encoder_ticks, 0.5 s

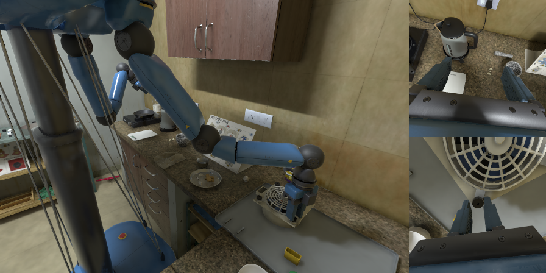R joints 65 33 61 0 -94 55, 308 -712 836, 0 0 -100, 86 -51 0, 25. L joints 28 10 134 27 -104 158, 513 338 1087, 70 -12 -71, -16 -99 0, 94. Torso joints 696. Base. Camera -283 -775 1326, 73 57 -39, 63 -78 3
2793,2419,2748,2051,979,2677,25,2370,2159,3577,2351,863,3851,94,696,0,0,2048

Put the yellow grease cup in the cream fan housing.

2895,2377,2805,2180,1010,2880,54,2370,2159,3578,2351,863,3851,94,696,0,0,2048
